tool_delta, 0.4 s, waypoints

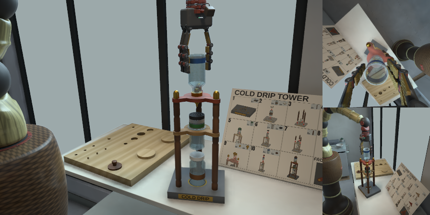R 111 137 905, 0 100 0, -92 0 -40, 72. Base. Camera 1403, -1 29 96, 100 4 0

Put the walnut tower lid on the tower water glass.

R499500466 B500500500
